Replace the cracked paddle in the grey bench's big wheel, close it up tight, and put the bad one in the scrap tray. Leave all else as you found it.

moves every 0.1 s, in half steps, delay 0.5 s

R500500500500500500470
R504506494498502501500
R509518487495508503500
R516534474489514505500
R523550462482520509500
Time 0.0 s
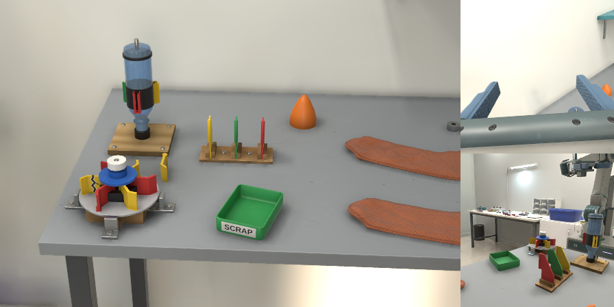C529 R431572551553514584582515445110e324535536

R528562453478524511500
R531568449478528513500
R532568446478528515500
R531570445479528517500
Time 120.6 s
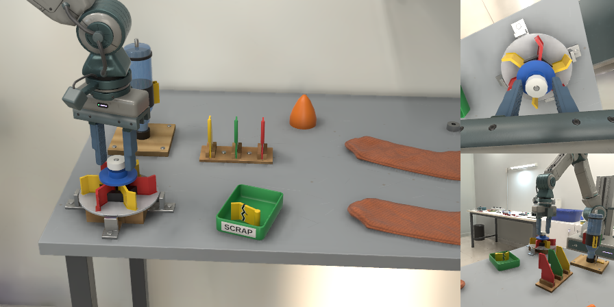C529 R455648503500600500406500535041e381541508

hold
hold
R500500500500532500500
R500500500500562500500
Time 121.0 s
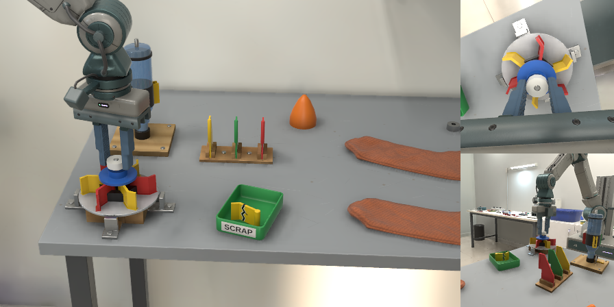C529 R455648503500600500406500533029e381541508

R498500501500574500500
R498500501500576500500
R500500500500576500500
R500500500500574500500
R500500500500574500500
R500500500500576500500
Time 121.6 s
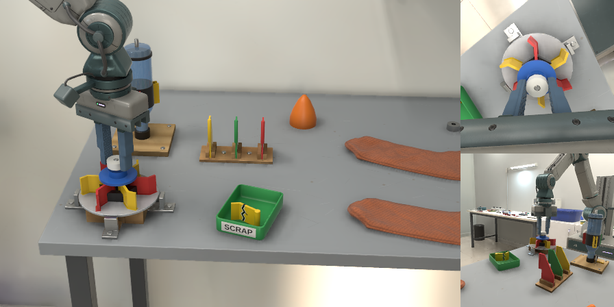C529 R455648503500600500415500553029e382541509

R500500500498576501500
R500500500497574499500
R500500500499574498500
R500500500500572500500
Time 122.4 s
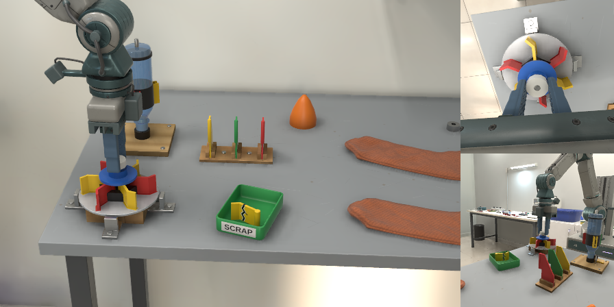C529 R455648503500600500517500599029e383540516

R500500500498524501500
R500500500498524501500
R497500499500526500500
R499500498500526500500
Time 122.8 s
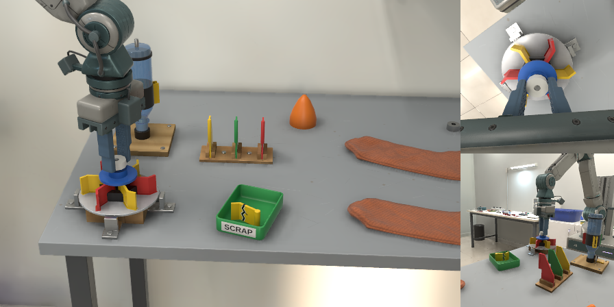C529 R455648503500600500551500586029e384540518

R500500500500524500500
R500500500498524501500
R498500501498524501500
R500500500500526500500
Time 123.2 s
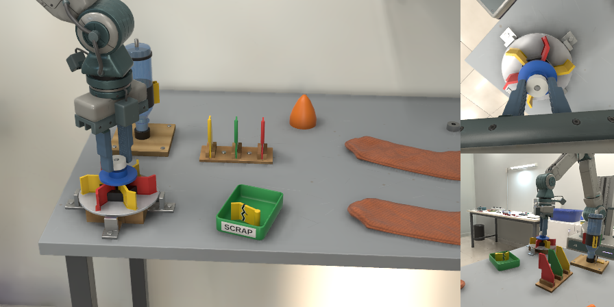C529 R455648503500600500566500575029e384540519

R500500500500526500500
R500500500500524500500
R500500500500524500500
R500500500500524500500
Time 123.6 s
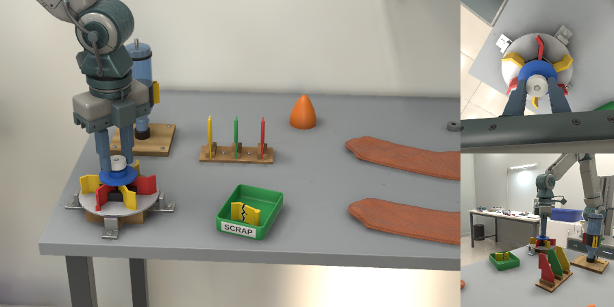C529 R455648503500600500577500564029e384540519

R500500500498526501500e499500498
R498500501498526501500
R498500501500526500500
R500500500500492500500
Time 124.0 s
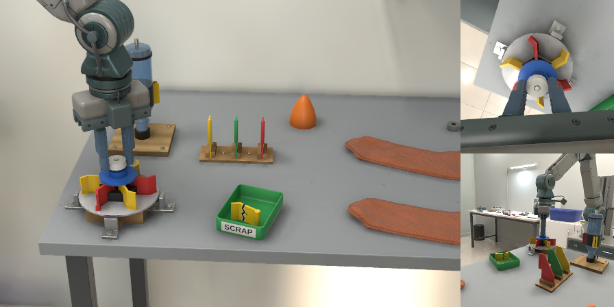C529 R455648503500600500589500546029e384540520

hold
hold
hold
hold
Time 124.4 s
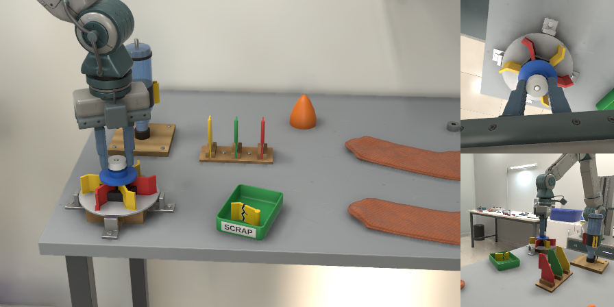C529 R455648503500600500596500529029e384540520

R500500500500512500500
R500500500500522500500
R500500500498526501500
R500500500498528501500
R500500500500530500500
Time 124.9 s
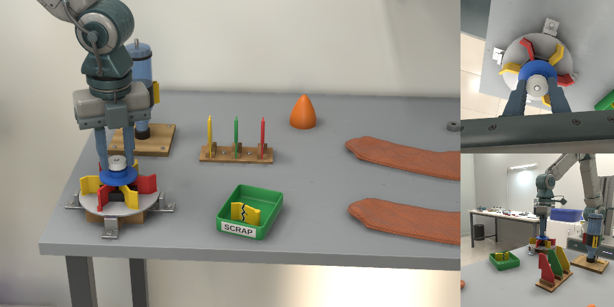C529 R455648503500600500594500534029e384540520

R500500500500528500500
R500500500500498500500
hold
hold
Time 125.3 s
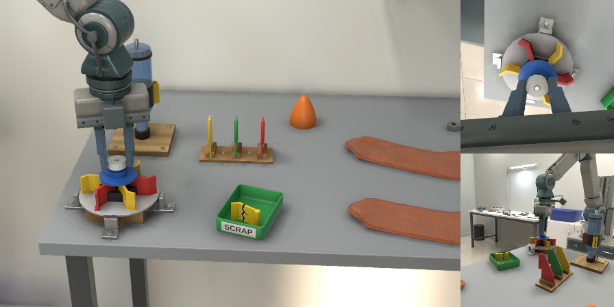C529 R455648503500600500598500520029e385540520

hold
hold
R500500500500500500515
hold
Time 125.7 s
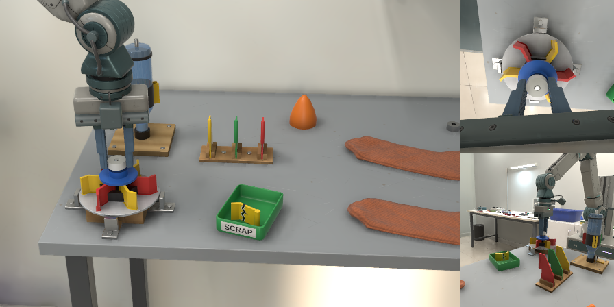C529 R455648503500600500599500513029e385540521

hold
hold
R500486500
R500474500497500499500
R500468500496500493500
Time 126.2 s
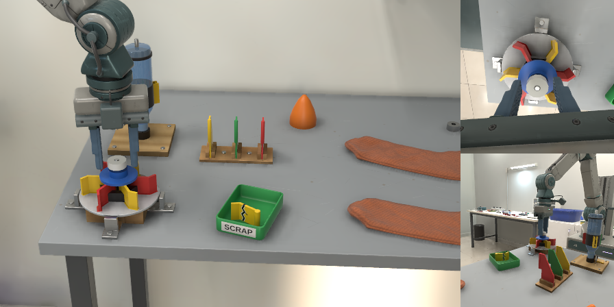C529 R455648503500600501599500513044e385540521

R500468500496500487500
R497464499494500479500
R494458501492500470535
R488454504490500467500
R487454504490500467500
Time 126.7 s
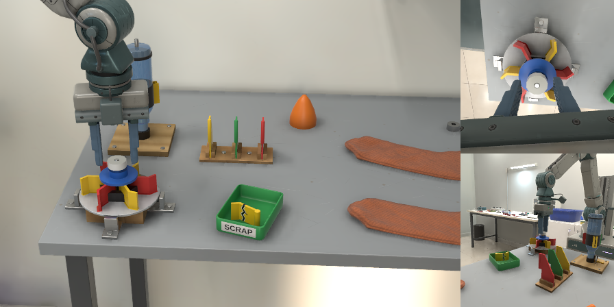C529 R455646503500600500599500513044e383539522

R487454504490500467500
R485456505490500467500
R485458505491500469500
R487462504491500473500
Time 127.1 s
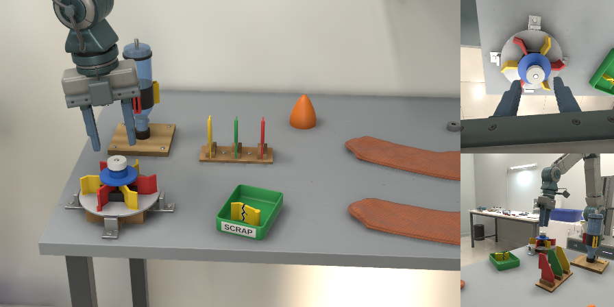C529 R455638503516599495598485514059e372535525

R490470503495500480500
R495480503496500487500
R498490501
hold
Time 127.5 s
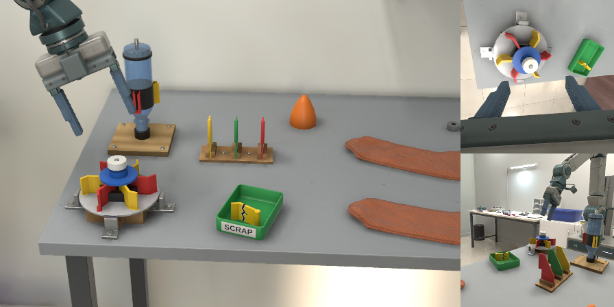C529 R452628504539591489591462515079e355531531

hold
hold
hold
hold
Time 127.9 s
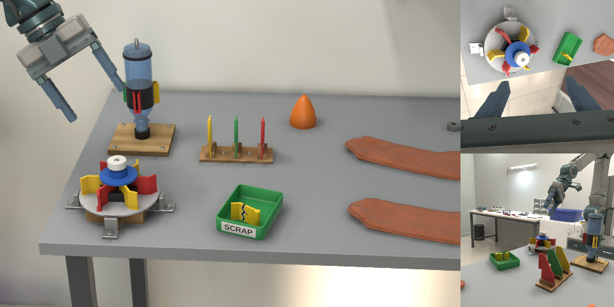C529 R449622505553583484584449517079e344531535

hold
hold
hold
hold
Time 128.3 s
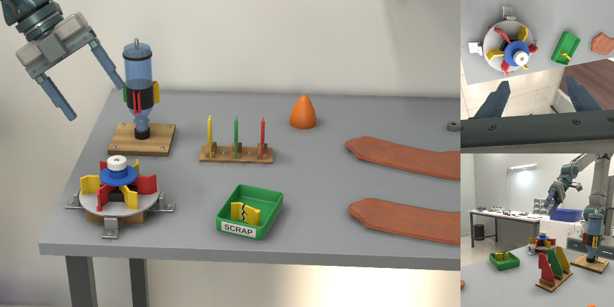C529 R449621505554583484584449518079e343531535

hold
hold
hold
hold
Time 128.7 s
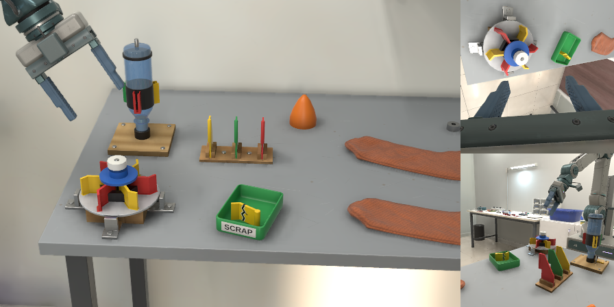C529 R449621505554583484584449518079e343531535

done
